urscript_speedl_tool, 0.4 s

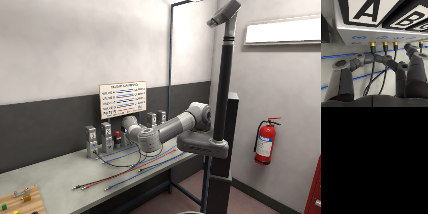R -195 668 1358, 2 80 60, 79 -38 48, 0, tips 0 -13 159, 30 90 178, 0 8 163, -30 90 178. Base. Camera 720, 1 27 96, 100 -2 0

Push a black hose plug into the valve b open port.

speedl(in_tool([0.000, 0.000, 0.000, 0.00, 0.00, 0.00]), a=5)
rq_move(223)
set_thumb([0.000, -0.040, 0.012])
set_index([0.000, 0.060, -0.041])
set_middle([0.000, 0.062, 0.019])
set_ring([0.000, 0.059, -0.040])
set_base([0.000, 0.000, 0.002])
